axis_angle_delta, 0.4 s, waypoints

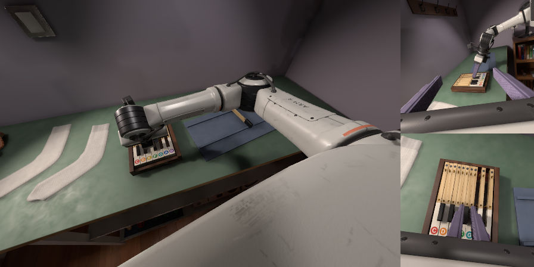R 515 -11 72, 50 -5 -87, -10 -99 0, 16. L 420 336 261, 30 -95 -12, -95 -28 -13, 128. Base. Head -27 50. Camera 139 -35 503, 57 -29 -77, -45 -89 0

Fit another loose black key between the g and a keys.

right position: -0.7 -6.0 3.1; rotation: -0.01 -0.04 1.00 0.4; gripper: 2.3
left position: 0.0 0.0 0.0
base: 0.0 0.0 0.0
head: 0.1 0.0
